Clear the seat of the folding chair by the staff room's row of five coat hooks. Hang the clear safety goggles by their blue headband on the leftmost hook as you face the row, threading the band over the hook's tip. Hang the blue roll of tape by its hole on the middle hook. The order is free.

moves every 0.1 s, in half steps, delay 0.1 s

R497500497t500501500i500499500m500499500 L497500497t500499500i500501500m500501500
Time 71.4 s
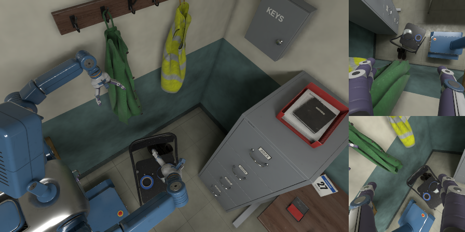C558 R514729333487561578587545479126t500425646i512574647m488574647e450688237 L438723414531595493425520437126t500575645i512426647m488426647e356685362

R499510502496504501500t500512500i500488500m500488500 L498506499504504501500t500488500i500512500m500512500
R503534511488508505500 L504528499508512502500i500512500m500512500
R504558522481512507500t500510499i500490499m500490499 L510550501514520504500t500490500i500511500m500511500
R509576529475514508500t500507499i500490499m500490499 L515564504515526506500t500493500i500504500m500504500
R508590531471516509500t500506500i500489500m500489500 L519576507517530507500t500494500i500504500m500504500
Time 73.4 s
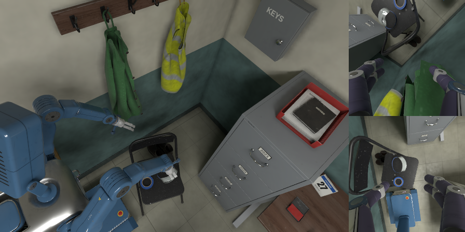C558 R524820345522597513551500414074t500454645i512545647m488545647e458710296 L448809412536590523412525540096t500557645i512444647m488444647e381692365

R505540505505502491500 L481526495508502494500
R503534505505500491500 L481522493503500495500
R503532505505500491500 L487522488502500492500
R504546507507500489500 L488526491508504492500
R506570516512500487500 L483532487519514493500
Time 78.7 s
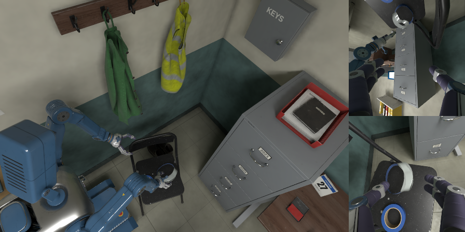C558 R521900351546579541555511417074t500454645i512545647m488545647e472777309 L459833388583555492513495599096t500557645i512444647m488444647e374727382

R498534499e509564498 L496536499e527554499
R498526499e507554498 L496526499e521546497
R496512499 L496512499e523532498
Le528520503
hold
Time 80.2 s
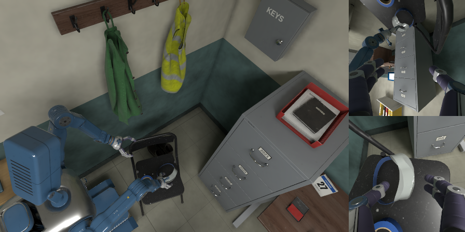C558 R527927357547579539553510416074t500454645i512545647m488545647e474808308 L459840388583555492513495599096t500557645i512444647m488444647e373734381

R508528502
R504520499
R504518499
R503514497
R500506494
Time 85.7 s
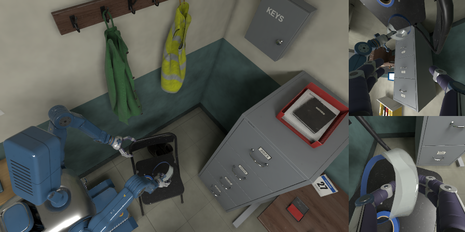C558 R522909356550573547567501426039t500472645i512528647m488528647e471789310 L459840388583555492513495599096t500557645i512444647m488444647e373734381

R496470514498470477500
R494470513498470477500
R492470512500470477500
R492472512500470477500
R491472510500470477500
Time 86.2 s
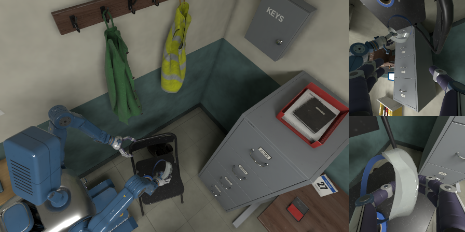C558 R521901361550562561585482450039t500472645i512528647m488528647e472786309 L459840388583555492513495599096t500557645i512444647m488444647e373734381

R491472510500470477500
R489470511500470475500
R489470511500470475500
R487472509500470475500
R489472510500470477500
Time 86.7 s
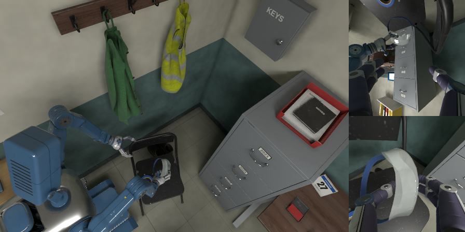C558 R519894364544552573589462474039t500472645i512528647m488528647e474784306 L459840388583555492513495599096t500557645i512444647m488444647e373734381

R487470511502470476500
R487468511502472476500
R485468508502472476500
R485468510502470476500
R485468510502472476500
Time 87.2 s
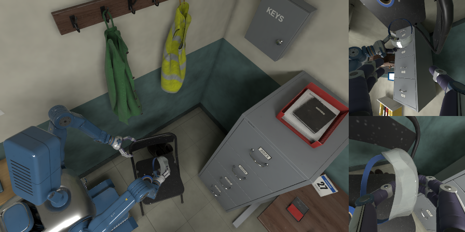C558 R516886367534543584582443496039t500472645i512528647m488528647e476782303 L459840388583555492513495599096t500557645i512444647m488444647e373734381

R485466510503472474500
R483466510503472474500
R481466509503472474500
R481464509503472474500
R482464512505472474500
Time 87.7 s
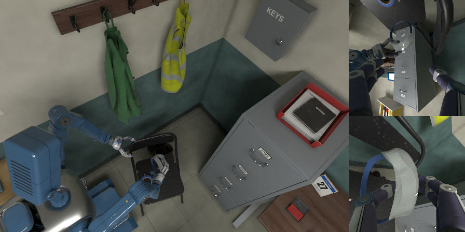C558 R512877370521535591565425514039t500472645i512528647m488528647e478779300 L459840388583555492513495599096t500557645i512444647m488444647e373734381

R480464511505472474500
R480464511503474472500
R478462511503474472500
R478462511505474474500
R477462508505472472500
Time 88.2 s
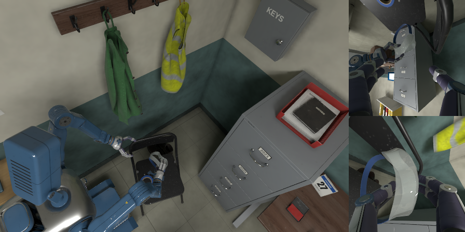C558 R507868374506528596539411524039t500472645i512528647m488528647e478775298 L459840388583555492513495599096t500557645i512444647m488444647e373734381

R479464509505474472500
R477464508503474472500
R475462510503474472500
R475462510505474472500
R475464508505474472500
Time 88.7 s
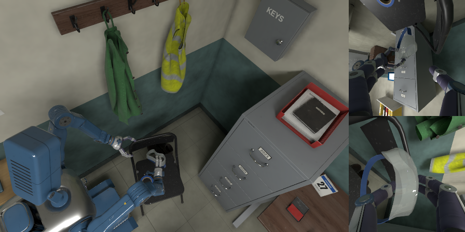C558 R502859377490525596509404526039t500472645i512528647m488528647e477770297 L459840388583555492513495599096t500557645i512444647m488444647e373734381

R475464508503474472500
R476466506503476472500
R476464506503476472500
R474466505505476472500
R474466505505474472500
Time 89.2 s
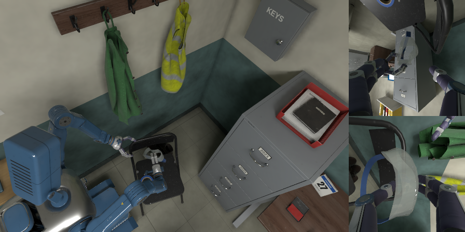C558 R496850379476527593479405522039t500472645i512528647m488528647e474764297 L459840388583555492513495599096t500557645i512444647m488444647e373734381

R474470503503474472500
R476470504503476472500
R479472503503478474500
R481474501502480478500
R484480500503484482500
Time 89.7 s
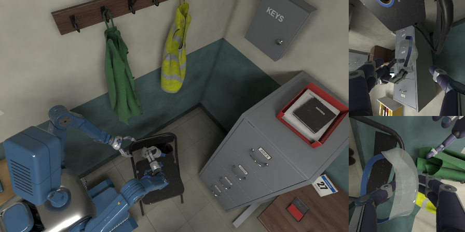C558 R491844380465532588455412513039t500472645i512528647m488528647e471760297 L459840388583555492513495599096t500557645i512444647m488444647e373734381

R488488499503492490500
hold
hold
R496498499500500500500
L498500499
L514512495498498499500
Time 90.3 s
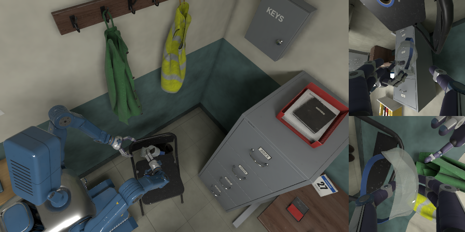C558 R489843380462533586449415510039t500472645i512528647m488528647e469758297 L459840388583555492513495599096t500557645i512444647m488444647e374734381

R497496497 L533526492498496499500
L546534490498496499500
L551536489
L542530491
L533524492
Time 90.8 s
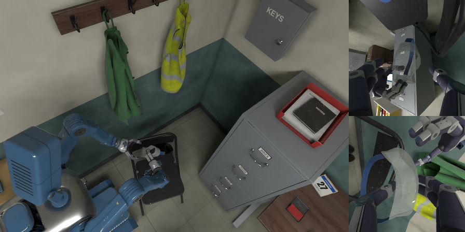C558 R489843380462533586449415510039t500472645i512528647m488528647e469757297 L470848387583555493511496599096t500557645i512444647m488444647e396739370

L524516494
L520512495
L518510495
L514510495
L507506496
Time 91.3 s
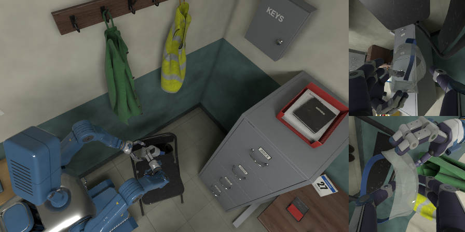C558 R489843380462533586449415510039t500472645i512528647m488528647e469757297 L477852386584554493511496599096t500557645i512444647m488444647e404744366

L501500496498500499500
hold
hold
Lt500493500i500505500m500505500
hold
Lt500495500i500505500m500505500
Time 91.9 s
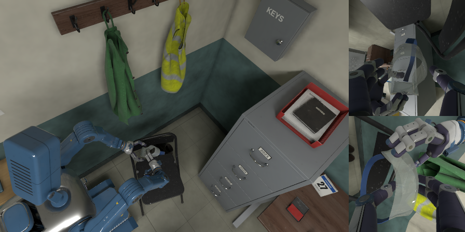C558 R489843380462533586449415510039t500472645i512528647m488528647e469757297 L477852386584554493511497599090t500554645i512446647m488446647e404744366

Li500505500m500505500
Rt500516496i500485496m500485496 Li500505500m500505500
Lt500499500i500505500m500505500
Lt500497500i500505500m500505500
Lt500496500i500505500m500505500
